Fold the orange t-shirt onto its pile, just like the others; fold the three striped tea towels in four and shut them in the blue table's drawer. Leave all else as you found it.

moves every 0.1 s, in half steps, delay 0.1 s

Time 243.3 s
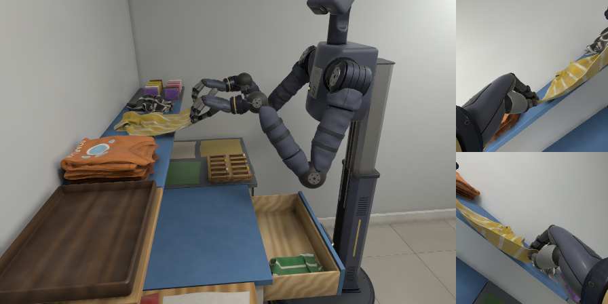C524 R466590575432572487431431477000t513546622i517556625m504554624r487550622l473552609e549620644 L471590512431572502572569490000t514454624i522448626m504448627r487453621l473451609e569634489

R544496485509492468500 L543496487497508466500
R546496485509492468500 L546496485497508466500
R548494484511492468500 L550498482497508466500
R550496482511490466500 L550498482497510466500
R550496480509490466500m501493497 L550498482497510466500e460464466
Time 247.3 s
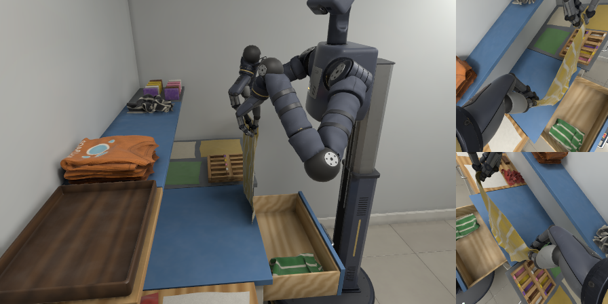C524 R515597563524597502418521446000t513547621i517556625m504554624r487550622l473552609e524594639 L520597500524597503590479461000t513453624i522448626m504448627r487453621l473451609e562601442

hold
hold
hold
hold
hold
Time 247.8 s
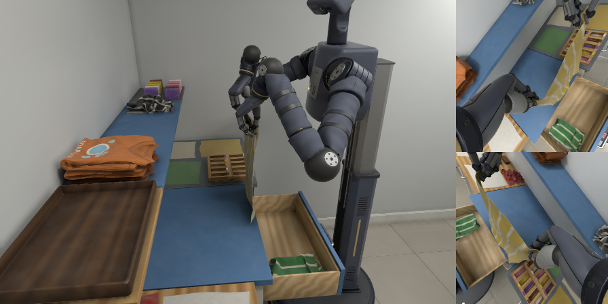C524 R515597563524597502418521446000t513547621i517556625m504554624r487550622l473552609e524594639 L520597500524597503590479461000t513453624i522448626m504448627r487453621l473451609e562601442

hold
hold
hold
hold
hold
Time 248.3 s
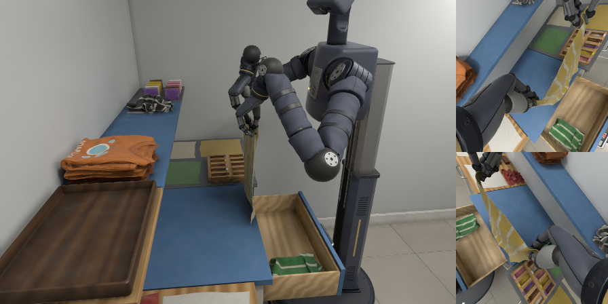C524 R515597563524597502418521446000t513547621i517556625m504554624r487550622l473552609e524594639 L520597500524597503590479461000t513453624i522448626m504448627r487453621l473451609e562601442

hold
R500502500 L500502500
R496516499e504496516 L496516501e516494487
R490532500e507492529 L492532499498500500500e531486475
R486546500500502502500e508488539 L485546496498500502500e538480470
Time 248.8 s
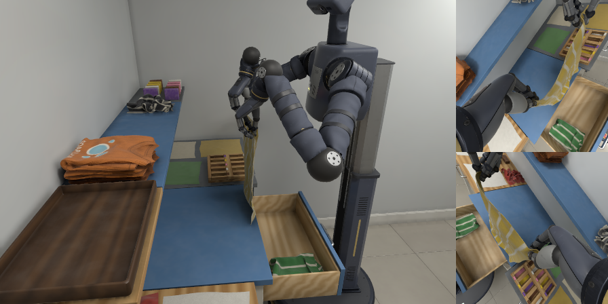C524 R514600562524597502418521446000t513547621i517556625m504554624r487550622l473552609e524594640 L519600500524597502590479461000t513453624i522448626m504448627r487453621l473451609e564601441

R482556499e511496535 L479554497498500502500e537490478
R473558498499504504500 L475556496499498504500
R471558498499504504500 L471556496499496506500
R469556497501504504500 L467554497
R463552498501504506500 L465552497499498504500
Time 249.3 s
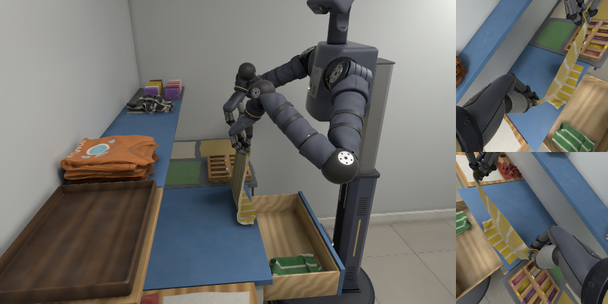C524 R508615562521598502416519448000t513547621i517556625m504554624r487550622l473552609e528595647 L513615499521598501591481463000t513453624i522448626m504448627r487453621l473451609e572600437

R461552496 L461552498499496506500
R459550496499502504500 L459552496
R459550496499504506500 L459550496499496504500
R457548497501504506500 L459548496499496506500e498532525
R459548496501504506500 L459546496499496506500e498534527
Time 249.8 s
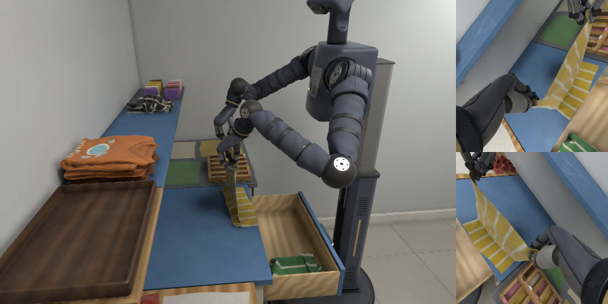C524 R496629561517599501414516451000t513547621i517556625m504554624r487550622l473552609e531600647 L501629498517599501593484466000t513453624i522448626m504448627r487453621l473451609e573606441

R459546496499504506500 L457546495499496506500
R457544495499504506500 L457546495499496506500
R457546495499504506500 L457546497499496506500
R455546497499504506500 L455544497499496506500
R453544497499504506500 L453542495497496507500
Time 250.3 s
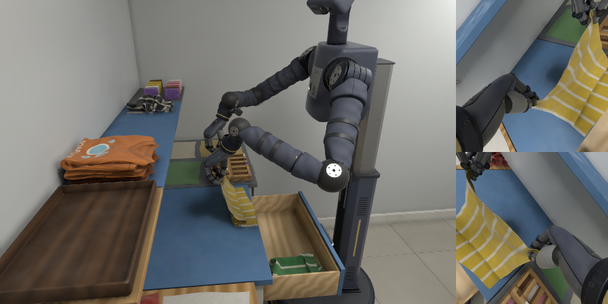C524 R485641560513599501412512454000t513547621i517556625m504554624r487550622l473552609e532604644 L490641497513599501594488469000t513453624i522448626m504448627r487453621l473451609e571613447

R453542495499504506500 L453542495497496509500
R453540495499504508500 L453542495499496508500
R453540495499504508500e495502481 L453540495499496506500
R451538496499504508500 L451538496499496506500
R449536496499504508500 L449538496499496508500
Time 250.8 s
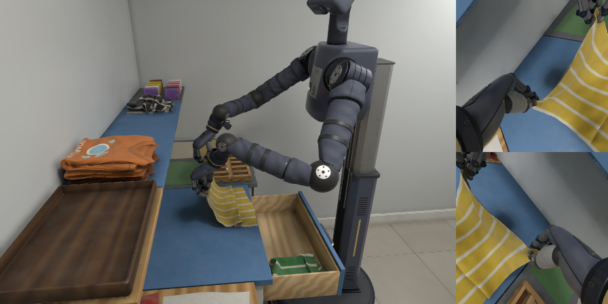C524 R471653559507600500410506457000t513547621i517556625m504554624r487550622l473552609e532606639 L477653496507600500596493472000t513453624i522448626m504448627r487453621l473451609e567617454

R449538496499504508500 L449538496500496510500
R449536496499504508500 L449534496500496510500
R448534494500504510500 L449534496500496510500
R446532494498504510500 L446534494498496510500
R446532494498504510500 L446532494498496510500
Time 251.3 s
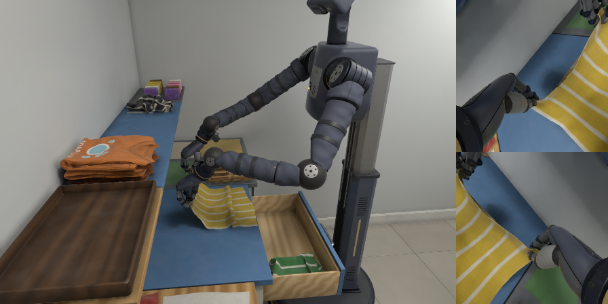C524 R455664557499600500408499460000t514547621i517556625m504554624r487550622l473552609e530607630 L460664495498600500597502476000t513453624i522448626m504448627r487453621l473451609e560619461

R444528494500504510500 L445528496500496510500
R444524494500504510500 L444524494500494510500
R446520494498506510500 L448520494500494510500
R451516496498506510500 L453516495500496510500
R461510496499504508500 L461512498499496508500
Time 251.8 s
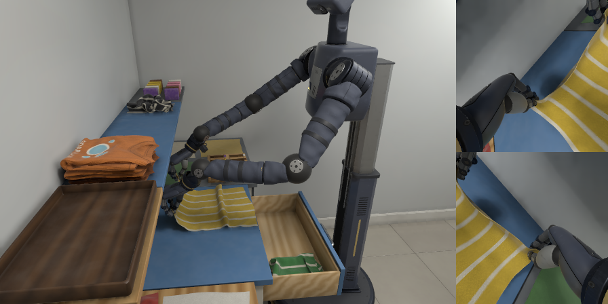C524 R440672556490600499407491465000t514547621i517556625m504554624r487550622l473552609e527606616 L445672494490599499598510480000t513453624i522448626m504448627r487453621l473451609e551618470

R471506496499502508500 L471508498499496506500
R486502498 L486504498
R496500501
hold
hold
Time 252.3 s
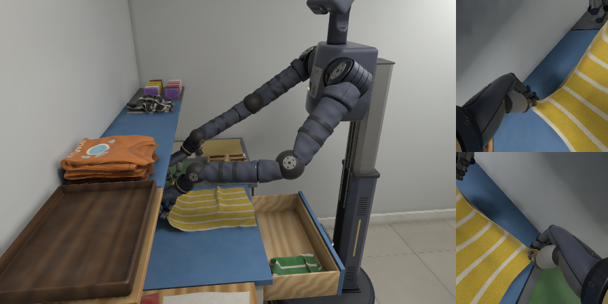C524 R434673556486599499407487466000t514547622i517556625m504554624r487550622l473552609e526604608 L439673493486599498597513482000t513454624i522448626m504448627r487453621l473451609e547617474

hold
hold
R512490502500502502500 L514488502500498502500
R529478504499504504500 L529476504501496504500
R544470507499504504500e515524569 L543468505501496508500
R550464510497506507500e519522568 L552466506501494508500
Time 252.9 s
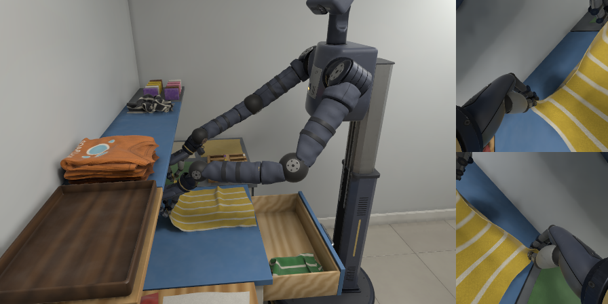C524 R436672556485599499407485467000t514547622i517556625m504554624r487550622l473552609e528606614 L441672493485599498597514483000t513454624i522448626m504448627r487453621l473451609e551619472

R554470510497506509500e526526561 L556472508501494508500
R556478508497504509500 L556478508500494510500
R558484507497504509500 L560484507500494510500
R560486509498506510500 L562486509502496510500
R562488509498506512500 L564490508502496512500
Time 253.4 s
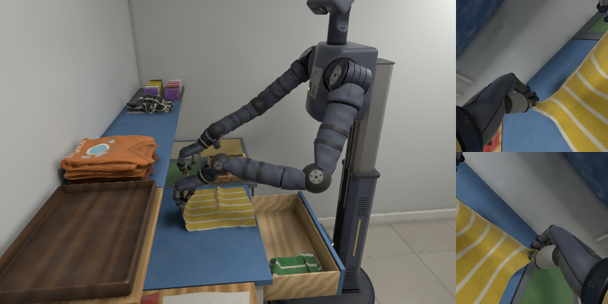C524 R452663558476597497407477472000t514547622i517556625m504554624r487550622l473552609e535614630 L457663495476597498596524489000t513454624i522448626m504449627r487453621l473451609e568626466

R562490507498504512500 L564492508500494512500
R560494507498504512500e537522529 L564492508500494512500
R560498509498504510500 L564496508500496512500
R560502507498504510500 L564502508500496512500
R560506507498504512500 L562506509500496514500
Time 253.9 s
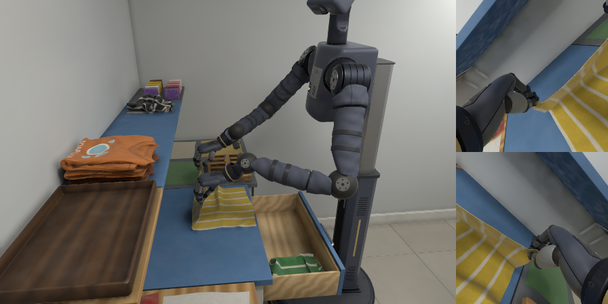C524 R468661560465594496409465477000t514547622i517557625m504554624r487550622l473552609e547621639 L475661497464593497593535493000t513454624i522448626m504449626r487453621l473451609e589631466

R558512507498504514500 L562512509500496514500
R558518507496504515500e547522515 L562518509500496514500
R558524507496504513500e549520513 L562526509502496514500
R556530508496504513500e550520508 L560530507502496514500
R556532506496504513500e550520506 L558532507500494514500
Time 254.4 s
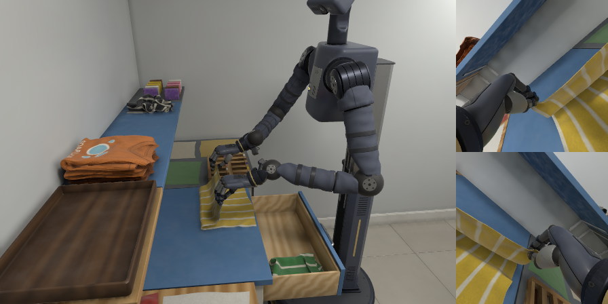C524 R484664562453588495414453482000t514547622i517557625m504554624r487550622l473552609e561628643 L492664499452588497588548497000t513454624i522448626m504449626r487453621l473451609e613633475

R552534506498504514500e547518503 L556534508500494514500
R550536506498504512500e545514501 L554536508500496512500
R548536507496504513500e540512500 L552538506500498512500
R546540507496504513500 L547540505500498512500
R543544505498502510500 L545544505502498512500
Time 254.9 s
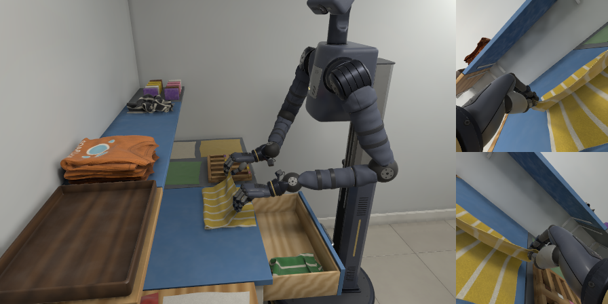C524 R498673564442581495420441487000t514547622i517557625m504554624r487550622l473552609e573632644 L507673501442581495581559500000t513454624i522448626m504449626r487453621l473451609e632632496

R539542504498502510500 L541544506502498510500
R533540505497502509500 L537540506502498510500e509490557
R527534504499502506500 L529534504501498508500e503494534
R518526501499502506500 L520526501499498506500e500498516
R510514500 L510514500
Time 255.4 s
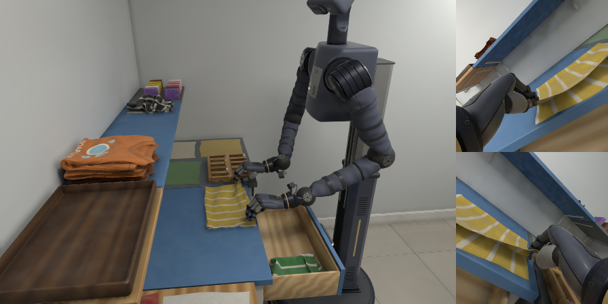C524 R508684565434575494425434490000t514547622i517556625m504554624r487550622l473552609e581635642 L518684502434575495575566503000t513454624i522448626m504449626r487453621l473451609e637629513

L502504500
hold
hold
R502506500501500504500 L502506502501500504500
R506512499499500506500 L506512501501500506500
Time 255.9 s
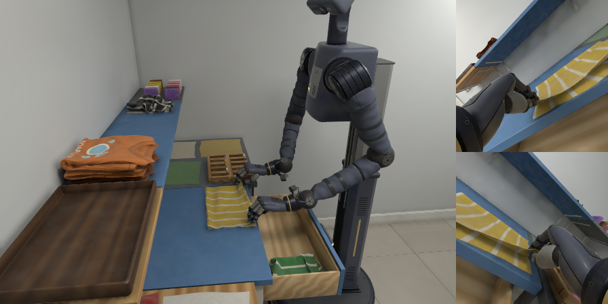C524 R509686565433574494427433491000t514547622i517556625m504554624r487550622l473552609e582635642 L519686502433574494574568502000t513454624i522448626m504449626r487453621l473451609e637629514

R508512501499500504500 L508512501501500504500e498502500
R508510501 L506510501e499500492
R502504500t504515493i503485495m500496498r500502500l500502500 L502506500t504479490i497514494m500507496r500497501l499497501e501500492
R496498499t502500500i503494498m500501500r500507500l500505500 L496496499t503493497i498505498m500502498r500495501l499495500e499502492
R494496499t501486503i502505500m500508501r500510500l500513500 L494494499t502513500i499492499m500490499r500486500l499486501e500502490
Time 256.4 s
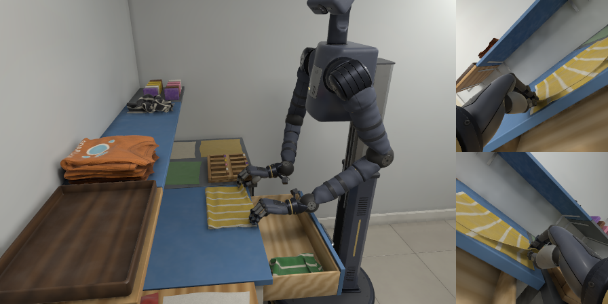C524 R511688565431572494429431491000t515546622i520557626m504554625r487551621l473553609e582636640 L520689502431572494572569503000t513454624i521447626m503449626r487451622l472450609e637629514

R494494501t500488503i501502500m500505501r500507500l500507500 L494494499t503506500i500499499m501497499r500495500l500495500e500502490
R498494500t500484502i501508500m500507501r500508500l500507500 L498496500t503515500i500491498m501491499r501492499l501492500e501500492
R504496499t500493500i501505500m500504500r500505500l500504500 L504496501i500492500m500493500r500493500l501494499e505498493
R512500500t500497500i500503500 L512498502t500507500i500493500m500494500e509494495
R519500503 L518500501l500496500e514492496
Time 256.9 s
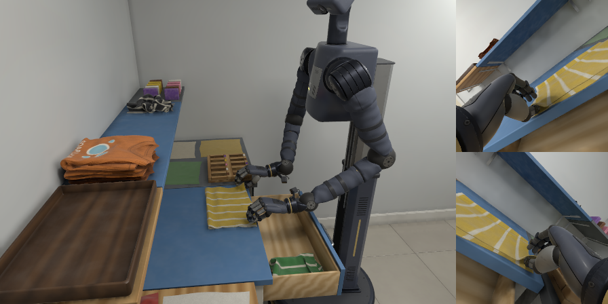C524 R510687565431572494428431491019t515529624i521563625m504563625r487563621l473565609e582636640 L520687502431572494572569503016t516469624i521438625m504437625r487438621l472437609e637629512

R523500503 L523500503e518490497
R527500502 L527500504e520490497
R527496502 L527498504e520488497
R525494502 L525496502e519488495
R514498502 L514496500e512492496
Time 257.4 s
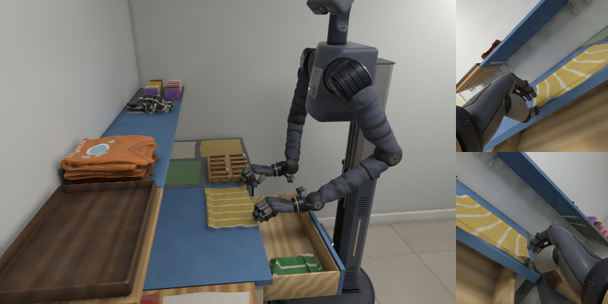C524 R517687565431572494429431491018t515530625i521563626m504564625r487564621l473566609e585636642 L526687503431572494572569503018t515470624i521437625m504437625r487436622l472434609e642626511

R504500501 Le504498499
L500500500
hold
R500498500502498500500t500497500i500503500m500503500r500503500l500503500 L500498500498500500500t500503500i500497500m500496500r500497500l500497500
R503486495505494495500 L496486499495504497500e507496479
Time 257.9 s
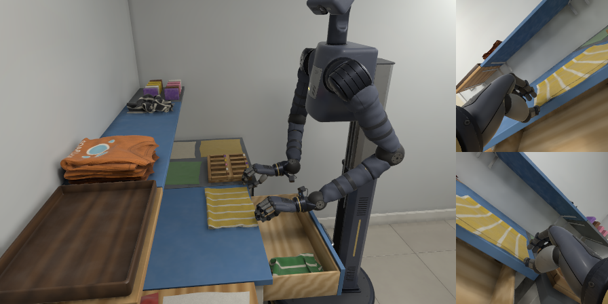C524 R518687566431572494428431491019t515530625i521563626m504564625r487564621l473566609e586636643 L528687503431572494572569503018t515470624i521436625m504437625r487436622l472434609e644625510

R507476493511488490500i500503500r500503500l500503500 L492474499492510489500l500497500e512494458
R506468489516482485500 L488468500489514483500e512494446
R506464487519478481500t500497500i500503500m500503500r500503500l500503500 L482464499489518481500t500505500i500495500m500496500r500495500l500495500e506496432
R504470485517476481500t500494500i500506500m500506500r500506500l500506500 L478466501489522481500t500506500i500494500m500495500r500494500l500494500
R501480484516472483500 L476474502487524482500
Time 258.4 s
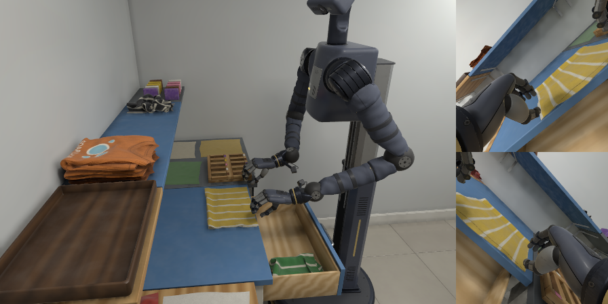C524 R520679563442581494423443471027t515526625i521568626m504568625r487569621l473571609e585633649 L525679503440580495580559487029t515475624i521431625m504431625r487430622l472428609e646624499

R499486482516470483500e457480523 L472480504487526484500
R497488482514470484500e450478520 L469482507487528484500
R498490484514470484500e450476518 L465484508487528484500
R497490482514470486500e445476513 L463486510487528484500
R495490483512468486500 L462488514487528484500
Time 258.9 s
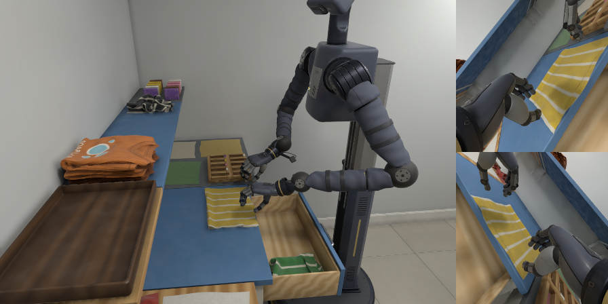C524 R521676558457590492428461442036t515521625i521573626m504572625r487573621l473575609e573627655 L517674505453588498581543460036t515478624i521428625m504428625r487427622l472425609e633624470

R495492481512468484500 L462488514489528483500
R497494480513470482500 L460490514489528483500
R497496478514470484500 L460494516487528484500
R494498477512470484500 L460496518490530485500
R494498475510468486500 L461498520492530487500
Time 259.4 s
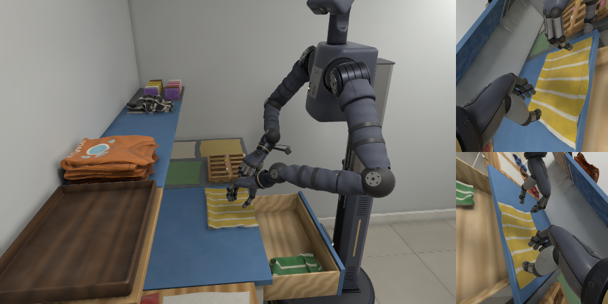C524 R520675552473596494445479419036t515521625i521573626m504572625r487573621l473575609e556620655 L506672510466594498572524435036t515478624i521428625m504428625r487427622l472425609e604618447

R494500473508468487500 L459500523492532489500
R494502473508468487500 L458502529494534489500e404476495
R489504471506468489500 L455504533495536491500
R487506468506466489500 L453506538495536491500
R487508468506466487500e425434445 L456510539495534491500
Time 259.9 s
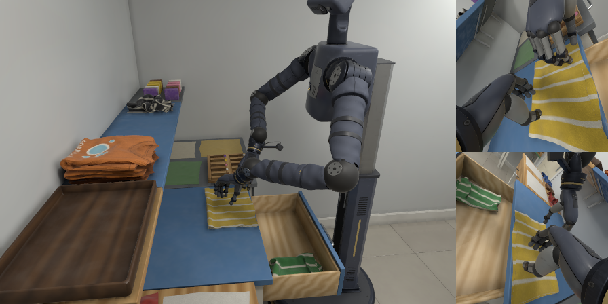C524 R518676545486599495471491405036t515521625i521573626m504572625r487573621l473575609e538608648 L495674517476597499549512413036t515478624i521428625m504428625r487427622l472425609e576610443

R487508466506468487500e427426434 L456512541495534491500
R487512466506470489500e433422421 L460516541495534491500
R487516468506472489500e443420408 L463520538496530490500
R486528474504478489500e464446414 L473534533499524494500
R486538478501484492500e490492439 L482546525500518498500
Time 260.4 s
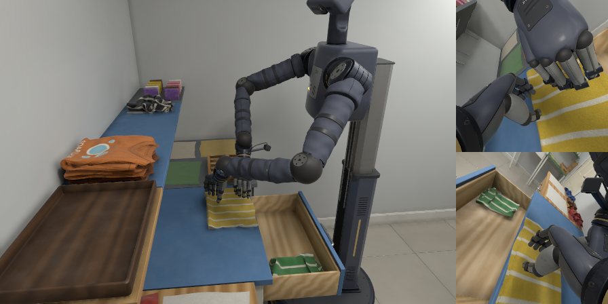C524 R514680535497600498500498400036t515521625i521573626m504572625r487573621l473575609e519588628 L484679528485599501521504402036t515478624i521428625m504428625r487427622l472425609e555610455

R494540487e510532472 L490548516500508498500
R501536496e520546497 L497538507500502500500
R504524501e515534504 L502522502
Re507512503
hold
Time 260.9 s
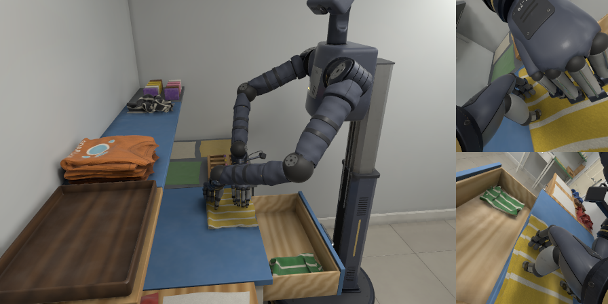C524 R513688533500600498505498400036t515521625i521573626m504572625r487573621l473575609e520593621 L482689531486599501515504401036t515478624i521428625m504428625r487427622l472425609e551614464

hold
L498502500
R500506500 L498506502
R500512500 L498510502
R502510500 L500510500
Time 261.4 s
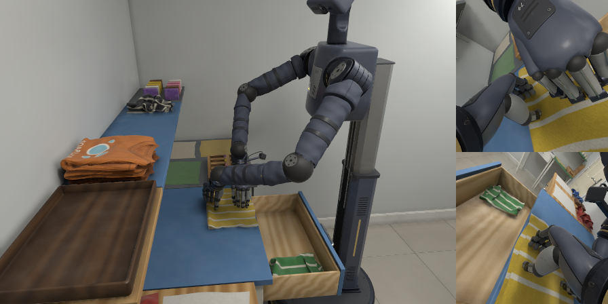C524 R513689533500600498505498400036t515521625i521573626m504572625r487573621l473575609e520594621 L482689531485599501515504401036t515478624i521428625m504428625r487427622l472425609e551614464

R502508500 L500506498
L500506498
R500506502
Lt500500501
Rt501503500i500497500m500498500r500497500l500497500 Lt500498500i500502500m500502500r500503500l500503500
Rt501507499i500497499r500493500l500493500 Lt500493500i500503500r500506500l500506500
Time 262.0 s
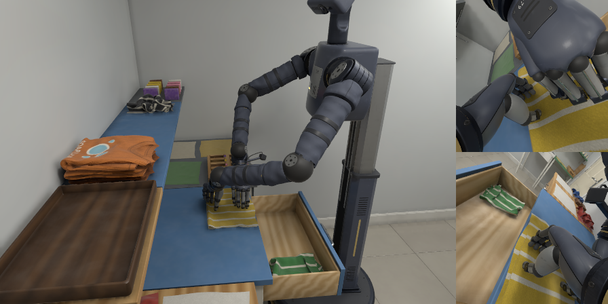C524 R513690533500600499505499400037t515521625i521572626m504572625r487573621l473575609e521595620 L482690531485599501515504401036t515479624i521428625m504428625r487427622l472425609e551615465

Rt501511498i500495499m500498499 L500508498t501485497i500507499m500504499
Rt501511498i500496499m500498499 Lt502479495i499510498m500505499r500504500l500504500
R500504500t501509498i500496499 L500506500t502482495i499509498m500506499r500503500l500503500
Rt501512497i500493499m500496500r500499500l500499500 Lt501491497r500504500l500504500
R502504500t501512497i500493499r500498500l500498500 Lt500500501i500503500m500503500r500504500l500504500
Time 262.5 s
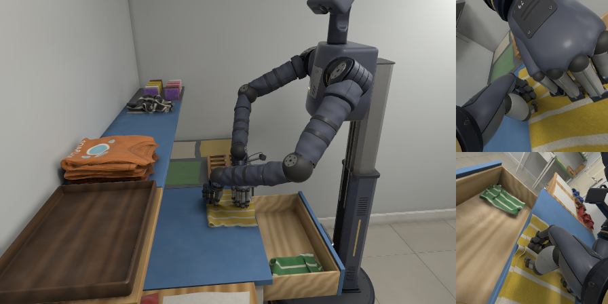C524 R513690533500600498505498400019t516533622i521566624m504569624r487566621l473568609e521595620 L482690531485599502515504401007t517458620i520438623m504435624r487434622l472432609e551615465

Rt501508498m500497499r500498500 L502506498t499506503i501500501r500504500l500504500
R500504502t500500501i500498500m500498500r500497500l500497500 Lt499507503i501498501
Rt499496502i500500501r500497500l500496500 Lt499506502r500503500l500503500
R498506502t499494502i500501501m500500501r500497500 L502508498t499505502m500500501
Rt499494502m500500501r500497500l500497500 Lt499505502i500497502
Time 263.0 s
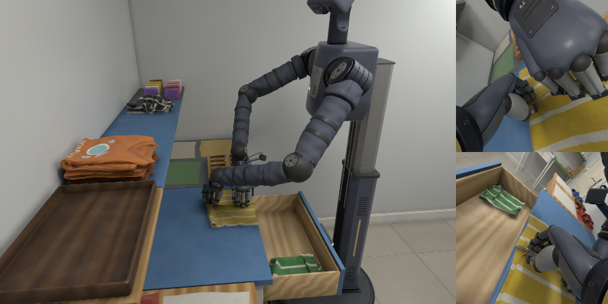C524 R513690533500600498505498400008t516539622i521561624m504565624r487562621l473564609e521595620 L482690531485599502515504401010t516463622i521439623m504437624r487440622l472438609e551615466

hold
Rt500496502i500502501r501500500l499500500 Lt500506501m500499500r500499500l500499500
Rt500494502i500503501r500503500l500504500 Lt500506501i500496501r500496500l500496500
Rt500492502i500504501m500501501r500505500l500506500 Lt500507501i500495501m500498500r500494500l500494500
Rt499494502i500502501m500499501r500502500l500502500 L501508496t500504501i500497501m500499500r500498500l501498500
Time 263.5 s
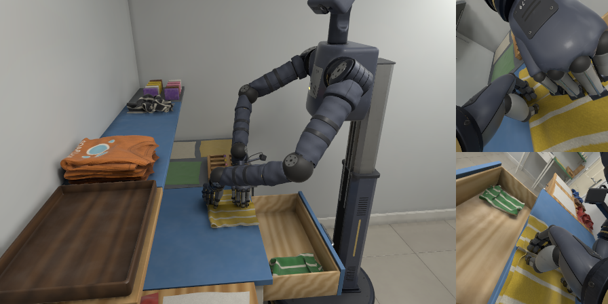C524 R513690533500600498505498400012t516536623i521562625m504564625r488562621l473564609e521595620 L482690531485599502515504401014t515466623i521439624m504436625r487438622l472436609e551615466

R500506502t499494502 Lt500499501i500500501m500501500r500504500l501504500
Rt499494502m500498501 Lt501494499i500502500m500503499
Rt499494501m500499500 Lt501490497i500504499m500504499l500504500
Rt500497501i500498500m500497500r500498500l500498500 L500508498t501490497i500505498m500504499r500503500l500503500
Rt500503499m500498499r500494500l500493500 L500506498t501489496i500506498m500504499
